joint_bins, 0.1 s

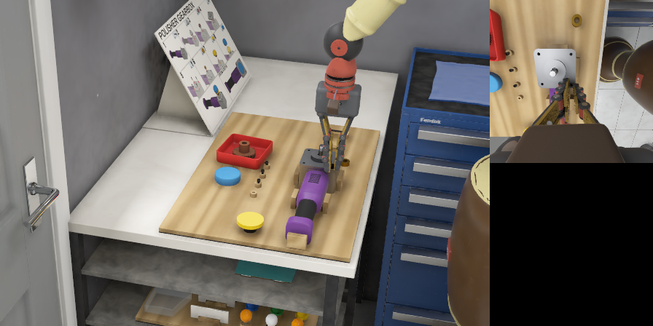R joints 6 1 35 108 0 35 84, 473 -47 95, 0 0 -100, -100 1 0, 7. Torso joints 258. Base. Camera 385 1549 943, 15 -87 -48, -98 -19 2

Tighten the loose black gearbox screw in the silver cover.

128 128 128 128 129 128 168 0 128 128 128 128
